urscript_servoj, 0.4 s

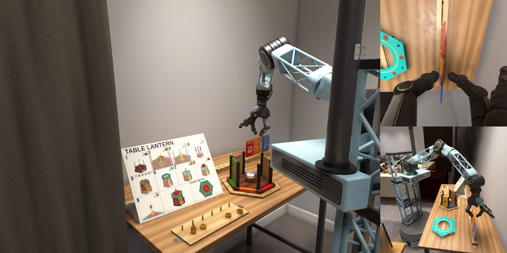R joints -3 63 -30 63 36 58 -54, 930 -159 972, 8 4 -100, 91 41 9, 19, tips 0 -23 176, 30 124 157, 0 20 178, -30 124 157. Torso joints 602. Base. Camera -551 699 1377, 94 -26 -21, -27 -96 -2
servoj([-0.0608, 1.0968, -0.5313, 1.1037, 0.6230, 1.0141, -0.9459])
rq_move(223)
set_thumb([0.000, -0.023, 0.176])
set_index([0.030, 0.124, 0.157])
set_middle([0.000, 0.020, 0.178])
set_ring([-0.030, 0.124, 0.157])
set_torso([0.602])
set_base([0.000, 0.000, 0.0000])

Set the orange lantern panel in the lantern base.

servoj([-0.0508, 1.1308, -0.5152, 1.0942, 0.6272, 0.9859, -0.9484])
rq_move(222)
set_thumb([0.000, -0.022, 0.176])
set_index([0.030, 0.124, 0.158])
